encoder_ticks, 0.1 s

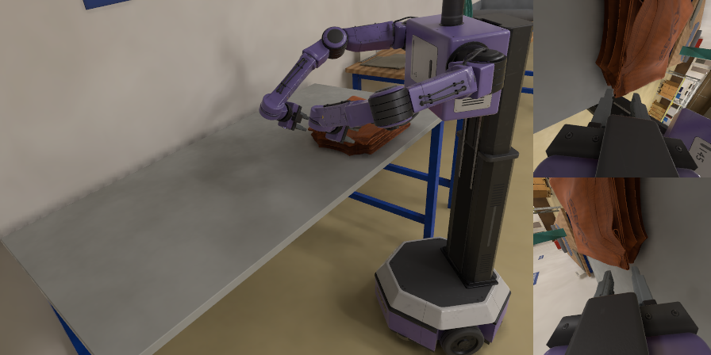R joints 97 6 44 53 -2 -146 -39, 499 -217 911, -58 -53 -61, 45 42 -79, 34. L joints 89 25 69 95 -17 -68 15, 350 -56 910, -58 -54 -61, -45 -41 79, 34. Torso joints 764. Base. Camera 657 1282 1557, 1 -87 -50, -99 6 -13
3147,2115,2545,2655,2027,392,1599,34,3055,2328,2832,3133,1857,1272,2217,34,764,0,0,2048

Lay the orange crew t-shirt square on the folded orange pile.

3154,2120,2548,2664,2025,395,1600,34,3064,2328,2830,3139,1852,1276,2225,34,764,0,0,2048
